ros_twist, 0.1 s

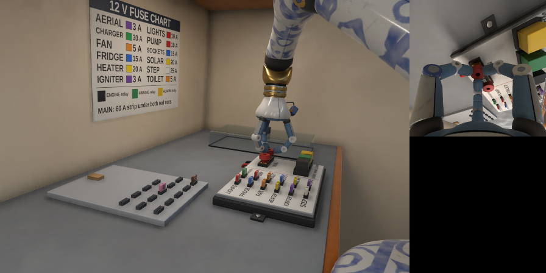R 506 -294 48, -2 7 -100, -74 67 7, 20, tips 0 -19 131, 17 9 132, -15 9 132. Base. Camera 145 435 254, 61 -76 -21, -77 -63 5

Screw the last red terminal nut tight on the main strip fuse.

twist: {linear: {x: 0.000, y: 0.000, z: 0.000}, angular: {x: 0.00, y: 0.00, z: 0.00}}
gripper: {position: 0.006}
thumb: {thumb_x: 0.000, thumb_y: -0.050, thumb_z: 0.030}
index: {index_x: 0.060, index_y: 0.040, index_z: 0.040}
middle: {middle_x: -0.060, middle_y: 0.020, middle_z: 0.040}
cmd_vel: {linear: {x: 0.000, y: 0.000}, angular: {z: 0.00}}
